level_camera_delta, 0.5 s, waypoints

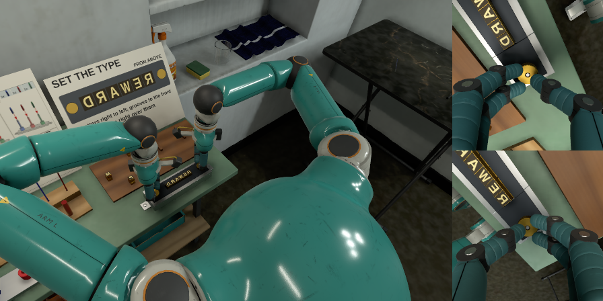R -1 725 562, -3 100 -3, -11 2 99, 6, tips 0 -11 146, 12 11 147, -12 12 147. L -126 726 457, 3 100 3, 12 2 -99, 6, tips 0 12 144, 12 -13 147, -12 -9 146. Base. Camera 1540, 8 76 64, 99 -10 0

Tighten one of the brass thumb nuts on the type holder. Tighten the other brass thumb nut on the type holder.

R501501500497585497494t500516492i500486494m500486494 L502503500503586502494t500489495i500512496m500511495 B500500500
